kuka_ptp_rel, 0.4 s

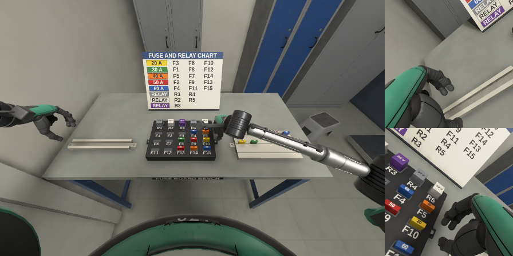R joints 44 47 -66 122 21 -80 68, 439 -110 90, 3 -1 -100, 100 0 3, 19, tips 15 30 124, 24 63 125, 6 64 125, -10 40 64, -21 39 59. L joints -29 57 40 121 63 -71 7, 385 447 184, 0 0 -100, -100 1 0, 47, tips 15 -15 124, 24 -78 126, 7 -78 125, -10 -40 66, -22 -39 60. Torso joints 362. Base. Head 0 49. Camera 90 0 555, 64 0 -77, 0 -100 0

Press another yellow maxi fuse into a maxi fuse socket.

R: PTP_REL {A1 -2.70, A2 14.54, A3 2.63, A4 1.61, A5 5.40, A6 11.72, A7 -2.75}
R: GRIP(18.7)
R: SET_ring({ring_x 0.0, ring_y 0.0, ring_z 1.2})
L: PTP_REL {A1 0.10, A2 0.11, A3 0.19, A4 -0.02, A5 0.20, A6 -0.20, A7 0.00}
L: GRIP(47.5)
SET_torso({t1 -1.7})
